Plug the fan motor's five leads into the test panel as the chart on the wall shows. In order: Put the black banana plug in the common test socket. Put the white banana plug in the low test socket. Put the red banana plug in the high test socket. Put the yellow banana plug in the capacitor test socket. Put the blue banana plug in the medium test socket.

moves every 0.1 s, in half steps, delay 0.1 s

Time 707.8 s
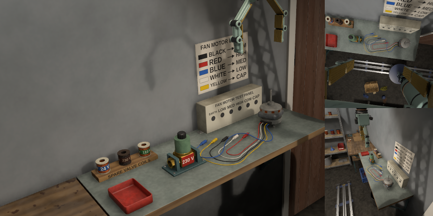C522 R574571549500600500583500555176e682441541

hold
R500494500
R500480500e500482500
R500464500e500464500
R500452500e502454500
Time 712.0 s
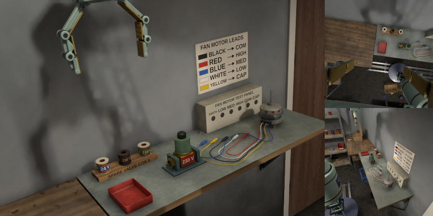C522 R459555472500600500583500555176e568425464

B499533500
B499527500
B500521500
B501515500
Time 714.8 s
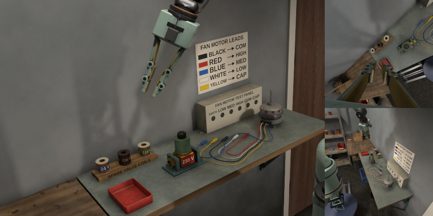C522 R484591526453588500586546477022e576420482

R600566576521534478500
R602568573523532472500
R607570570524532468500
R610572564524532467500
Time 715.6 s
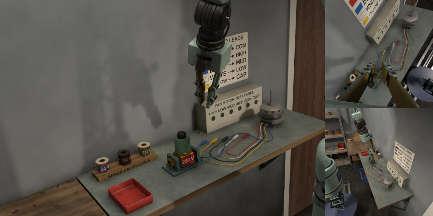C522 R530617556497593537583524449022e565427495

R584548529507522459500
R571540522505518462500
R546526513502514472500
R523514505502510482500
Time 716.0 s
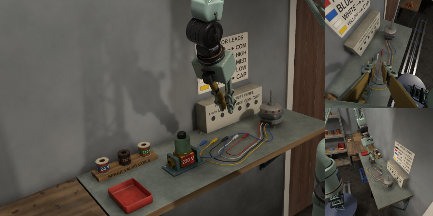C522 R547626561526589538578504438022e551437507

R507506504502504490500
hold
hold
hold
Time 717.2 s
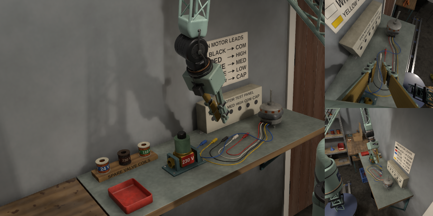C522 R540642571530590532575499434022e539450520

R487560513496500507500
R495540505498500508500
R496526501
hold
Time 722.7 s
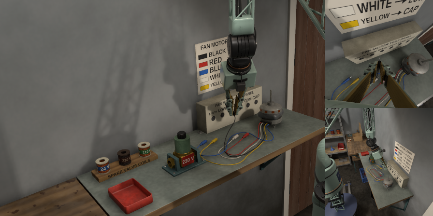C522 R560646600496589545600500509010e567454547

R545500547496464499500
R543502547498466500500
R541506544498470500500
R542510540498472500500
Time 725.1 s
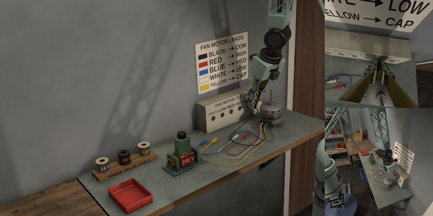C522 R585653628479592532583500555010e606462566

R489498520
R490498518
R493498515
R497498505
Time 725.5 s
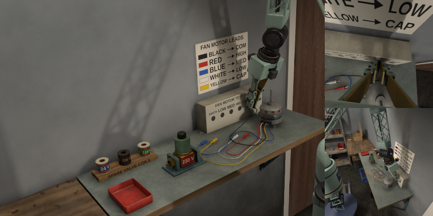C522 R585653629480593531583500555010e605462566

R502498500
hold
hold
R500498500500500500510
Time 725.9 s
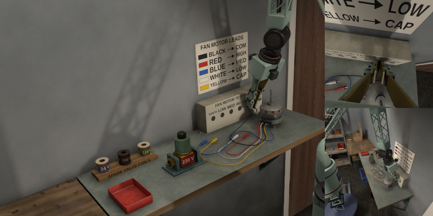C522 R585653629478592532583500556010e606462566

R500498500502500500508
hold
hold
hold
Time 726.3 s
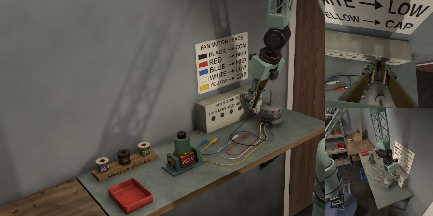C522 R585652629478592533583500556019e606462566

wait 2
R500490500
R501478496
R501462488500506500500
R497454479502512502500
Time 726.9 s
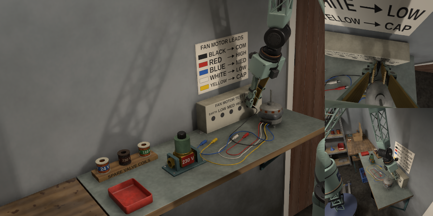C522 R585650629478592533583500556019e607460565

R490458465503514503500
R486470456504516501500
R476482451502516500500
R473488449502516502500
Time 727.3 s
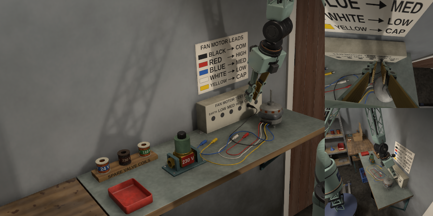C522 R583641622480591538589500547019e604452556

R471492448503520503500
R470496450503524503500
R468500450504526501500
R468502452504530501500
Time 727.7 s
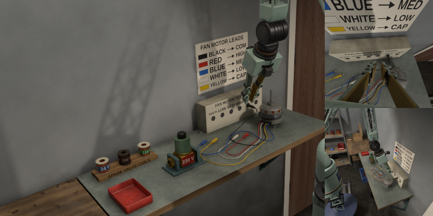C522 R577639611485589543595500532019e595448550

R466506451504536501500
R466508451504540499500
R466510451504542499500
R466512451504542499500
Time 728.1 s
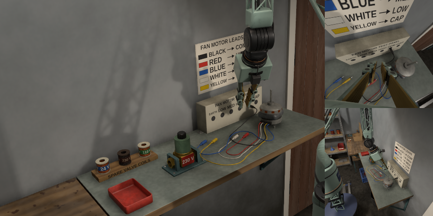C522 R570640600496587549600501507019e578449546

R468518454502542498500
R465526455500544498500
R468532460498546498500
R474538463496546499500
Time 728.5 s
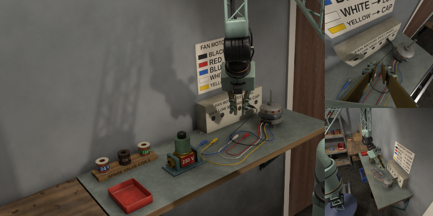C522 R562644590512586550597501474019e557453540

R480540473496546501500
R489538485496544501500
R495530493496532501500
R500522498498518502500
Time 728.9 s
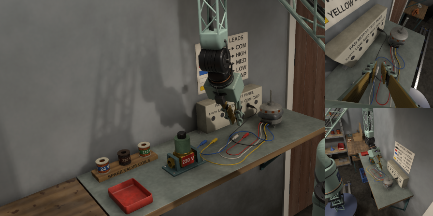C522 R558652584528587541582501443019e542461539

R502510500
hold
hold
hold
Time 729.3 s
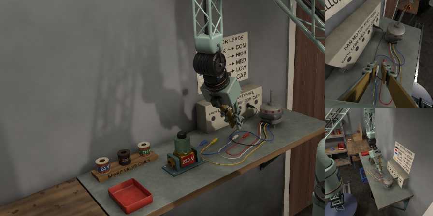C522 R558655584531587538577500437019e540464541

R500502500
R506510501
R509518504500502500500
R511528507
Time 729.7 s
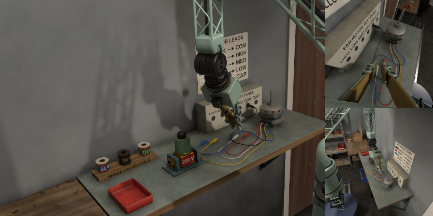C522 R559656584531587538577500437019e540465542

R509532506500500498500
R505528505
R501524504500500500500
R497516503
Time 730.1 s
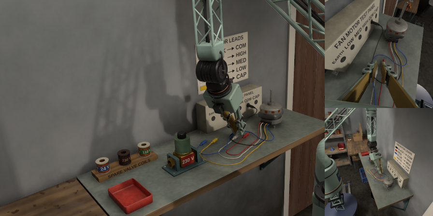C522 R560663585532587538577500436019e538471547

R493514503
R490510498
R489510495
R487506493
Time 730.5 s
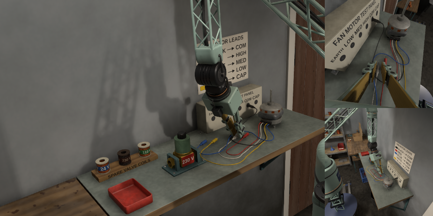C522 R559665585532587538577500436019e536474548

R488504489
R491502488
R490502490
R493502494
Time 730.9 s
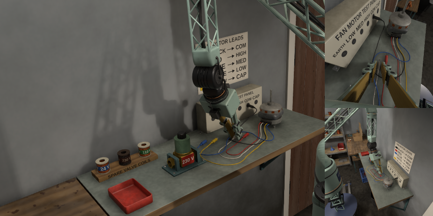C522 R556666583532587538577500436019e533475547

hold
R500502500
hold
R500502500498500500491
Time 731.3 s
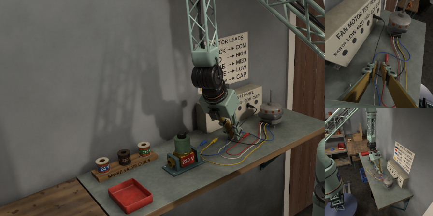C522 R556666583532587538577500436019e532475546

R500502500498500500491
R500502500500500500481
hold
hold
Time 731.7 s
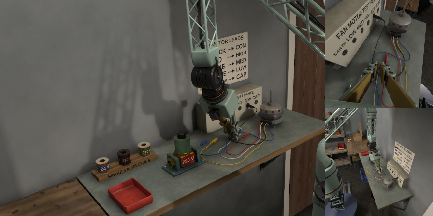C522 R556666583532587538577500436011e533475546

hold
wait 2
R500494500
R500488500
R500474500
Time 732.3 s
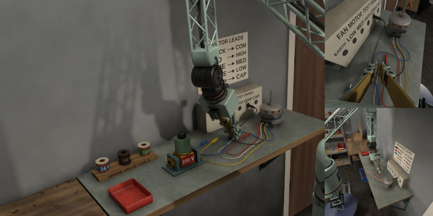C522 R556665583532587538577500436010e533474546

R502464502500498500500
R502458502500488500500
R501454504502474498500
R503452507503462497500
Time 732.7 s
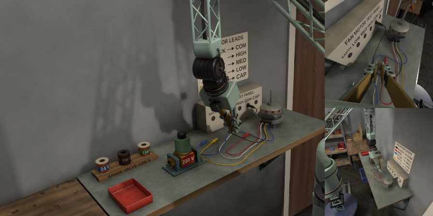C522 R556657583529587540581500441010e537467542

R502452509504454499500
R502454511502450498500
R503456513502448500500
R503458521502448500500
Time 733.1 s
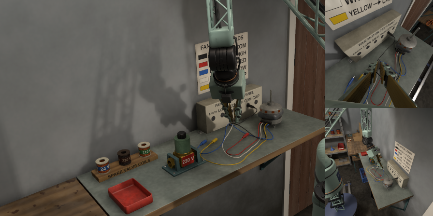C522 R556647585514586550596499474010e546458538

R506466528500448502500
R508484535500450502500
R510504539500452502500
R504522538498450502500
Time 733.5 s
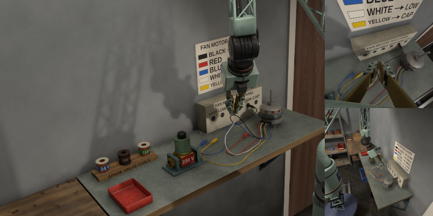C522 R558641591495586552599499511010e563451541

R500532535496450501500
R499538531495452503500
R498538526496456501500
R494530525498470502500
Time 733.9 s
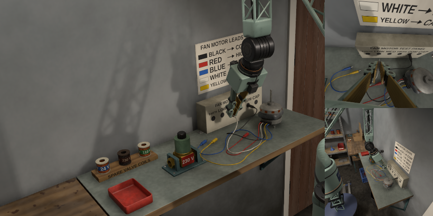C522 R557648598478587544589499546010e577456553

R493522521500486502500
R493514515
R495506511
R497502505500500500500
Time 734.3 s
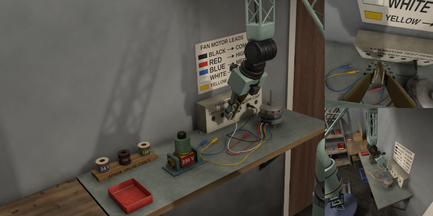C522 R556652602473587541583500555010e581461560

hold
hold
hold
R497498503
R494498507502498500500
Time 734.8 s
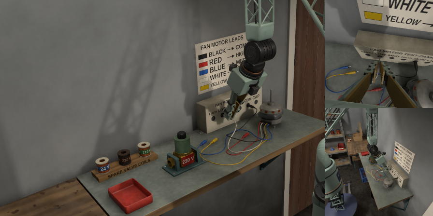C522 R556653603473587541583500555010e581461560

R492498508
R491500510
R493500511
R493500513
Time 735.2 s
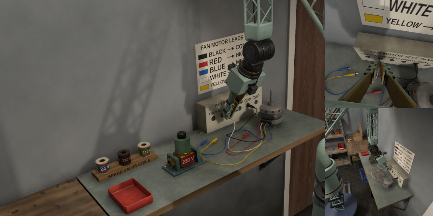C522 R554652604473587541583500556010e580461560

R491500514
R488500516
R488498516
R487498520
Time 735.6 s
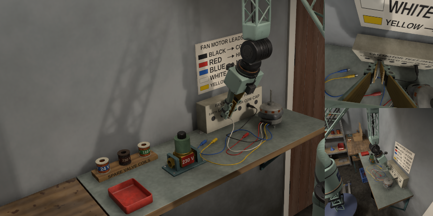C522 R553652606473587540583500556010e580461560

R487500520503500503500
R490500516
R494500509
R500500500
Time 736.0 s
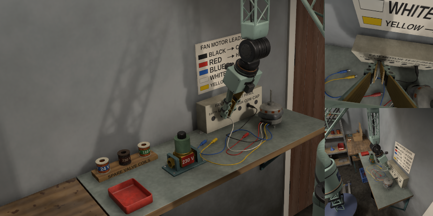C522 R552652607474588540583500555010e579461560

hold
R500498500
hold
hold
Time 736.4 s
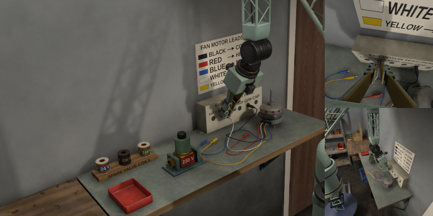C522 R553652607473587541583500556010e580461560

R500500498502500500511
hold
R498500500
hold
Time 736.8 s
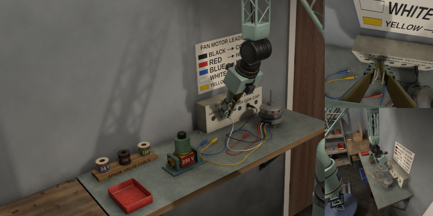C522 R553652607473587541583500556016e580461560

R500500500
hold
hold
R506502491
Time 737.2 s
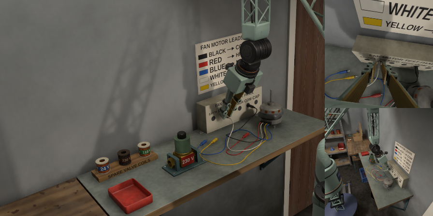C522 R552652607473587541583500556022e580461560

R512506482
R518512473
R521518472
R515518479
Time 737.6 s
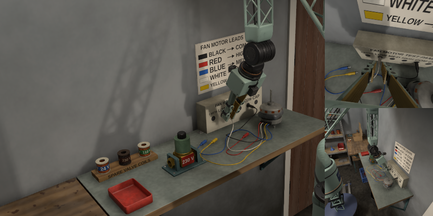C522 R555654602473587541583500556022e580462561

R508516492
hold
hold
hold
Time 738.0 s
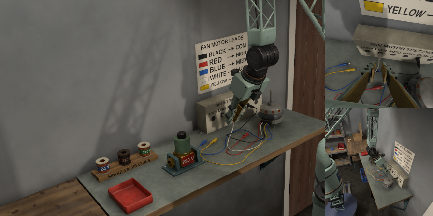C522 R557657601472587541583500556022e581465564

hold
R498502500500500500478
hold
R498502500
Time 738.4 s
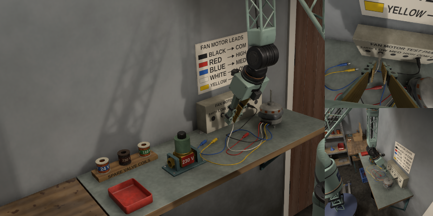C522 R557657600473587541583500556022e581465564

hold
hold
hold
hold
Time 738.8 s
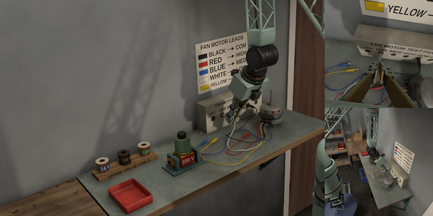C522 R557657600473587541583500556005e580465564

hold
R497500505
R495498511500502500500
R492498519
R486498524
R484500525
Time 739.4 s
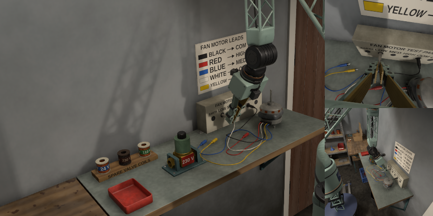C522 R557657601474588540583500555005e580465564

R483498529
R483498529
R487496522
R493496513
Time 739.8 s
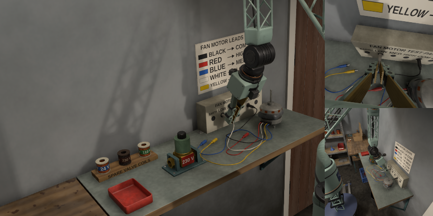C522 R556657602474588539584500555006e579465563

R499496504
R500496500
hold
hold
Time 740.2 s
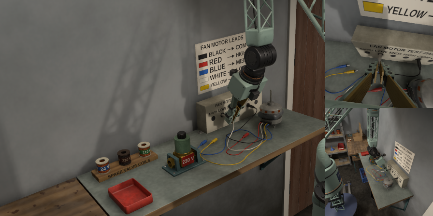C522 R556657602473587541584500555006e579466564

R500496502500500502516
hold
hold
hold
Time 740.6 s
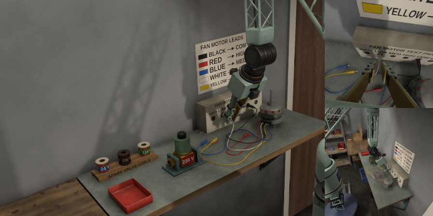C522 R556657602473587540584501555022e580465564

hold
R500502500
R500496500
R500488498
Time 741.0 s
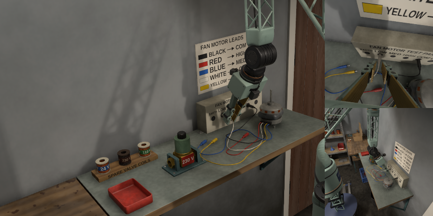C522 R556657602473587541584501555022e580465564

R503474495500504500500
R506462493500514500500
R509456488502528500500
R513458480502542498500
